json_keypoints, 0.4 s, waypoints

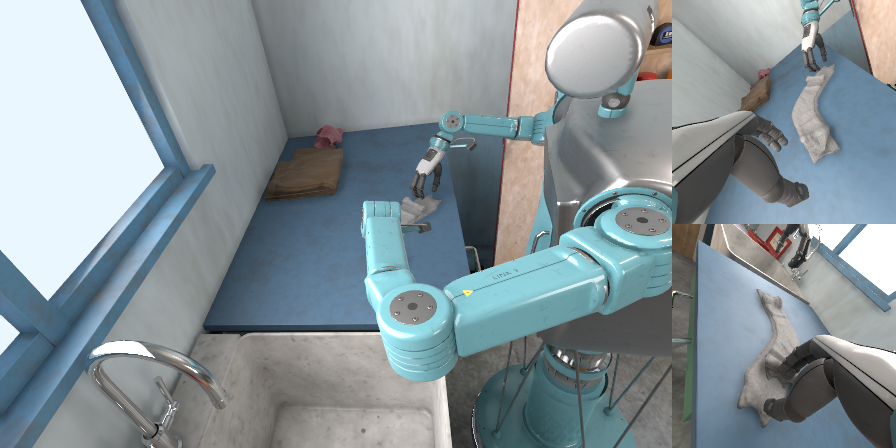R 414 -354 896, 5 6 -100, 61 79 8, 42, tips 15 19 124, 21 76 125, 4 77 126. L 466 44 988, 1 -3 -100, -51 86 -3, 63, tips 15 -8 124, 21 -86 125, 4 -86 125. Base. Camera 248 707 1634, 34 -72 -61, -94 -30 -17
{"right": {"points": [408.5, -360.8, 1015.4, 395.1, -378.1, 893.4, 433.0, -329.1, 898.1], "thumb": [15.0, 19.3, 124.1], "index": [20.9, 75.6, 125.0], "middle": [4.4, 77.3, 125.6]}, "left": {"points": [464.8, 47.6, 1107.4, 445.3, 79.5, 986.1, 487.3, 8.4, 988.9], "thumb": [14.7, -7.9, 124.2], "index": [20.9, -85.6, 125.1], "middle": [4.2, -85.6, 125.0]}, "base": [0.0, 0.0, 0.000]}

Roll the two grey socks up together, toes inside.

{"right": {"points": [405.8, -359.9, 1011.4, 390.9, -380.3, 889.4, 431.6, -326.9, 894.1], "thumb": [14.6, 15.4, 124.5], "index": [20.9, 77.8, 125.0], "middle": [4.4, 78.0, 124.9]}, "left": {"points": [464.8, 47.7, 1107.5, 445.4, 79.4, 986.2, 487.3, 8.5, 988.9], "thumb": [14.4, -7.7, 124.2], "index": [20.6, -86.1, 125.1], "middle": [4.3, -85.3, 125.0]}, "base": [0.1, 0.0, 0.000]}
